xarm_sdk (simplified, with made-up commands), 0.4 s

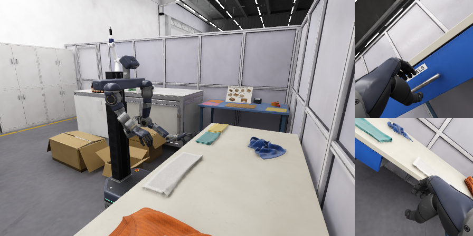R 457 -286 841, 18 14 -97, 97 10 20, 44, tips 15 17 124, 21 76 126, 4 76 125, -13 77 122, -27 79 109. L 565 208 712, 91 2 -42, -42 -1 -91, 47, tips 15 -16 124, 21 -78 125, 4 -78 125, -13 -78 121, -27 -80 109. Base. Camera 1226 -1247 1346, -47 85 -25, 87 49 1
right.set_servo_cartesian([457.1, -286.3, 841.3, 168.5, -6.9, 97.4])
right.set_gripper_position(393)
right.move_thumb(14.8, 17.1, 124.3)
right.move_index(20.7, 76.5, 125.6)
right.move_middle(4.0, 76.4, 125.4)
right.move_ring(-12.5, 77.0, 121.8)
right.move_little(-27.3, 78.8, 109.2)
left.set_servo_cartesian([564.7, 207.7, 712.2, -115.1, 0.0, -88.7])
left.set_gripper_position(419)
left.move_thumb(15.2, -15.6, 124.4)
left.move_index(20.7, -78.0, 125.5)
left.move_middle(4.1, -78.0, 125.2)
left.move_ring(-12.7, -77.8, 121.2)
left.move_little(-27.3, -80.3, 109.4)
base.move(0.0, 0.0, 0.0)

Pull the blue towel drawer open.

right.set_servo_cartesian([457.2, -286.4, 841.3, 168.6, -7.0, 97.4])
right.move_thumb(15.0, 16.8, 124.3)
right.move_index(20.7, 76.9, 125.1)
right.move_middle(3.7, 75.8, 124.7)
right.move_ring(-12.2, 76.2, 121.5)
right.move_little(-27.7, 78.1, 108.9)
left.set_servo_cartesian([592.6, 208.5, 701.5, -115.1, 0.0, -88.6])
left.set_gripper_position(421)
left.move_thumb(15.3, -15.5, 124.4)
left.move_index(20.7, -78.1, 125.5)
left.move_middle(4.1, -77.3, 125.2)
left.move_ring(-12.7, -78.0, 121.2)
left.move_little(-27.3, -80.4, 109.4)
base.move(-0.1, 0.1, 0.0)
